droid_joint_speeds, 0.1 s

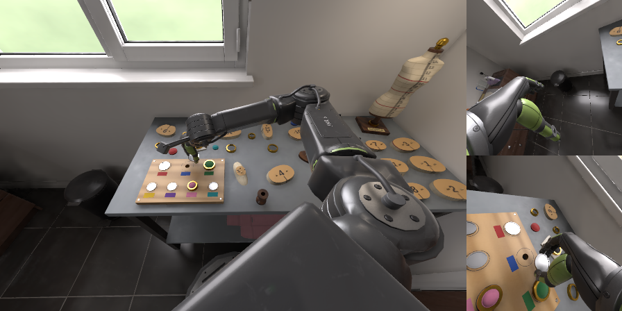R joints 84 45 -93 117 -133 76 -102, 490 -139 67, -1 0 -100, 100 0 -1, 35, tips 16 22 124, 24 71 125, 6 72 125, -10 42 56, -22 42 51. L joints 114 76 -70 99 88 -98 22, 424 419 361, 0 0 -100, -100 0 0, 96, tips 15 12 123, 21 -106 124, 4 -106 125, -13 -107 122, -28 -104 102. Torso joints 316. Base. Head -35 49. Camera 85 -43 521, 53 -38 -76, -57 -82 0

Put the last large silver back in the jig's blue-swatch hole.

[-0.06, -0.24, -0.02, -0.17, -0.08, 0.02, 0.09, 0.79, 0.000, 0.000, 0.000, 0.000, 0.000, 0.000, 0.000, 0.000, 0.000, 0.000, 0.000, 0.000, 0.000, 0.000, 0.000, 0.00, 0.00, 0.00, 0.01, 0.00, 0.00, 0.01, 0.00, 0.000, 0.000, 0.000, 0.000, 0.000, 0.000, 0.000, 0.000, 0.000, 0.000, 0.000, 0.000, 0.000, 0.000, 0.000, 0.000, 0.000, 0.000, 0.00, 0.00, 0.00]
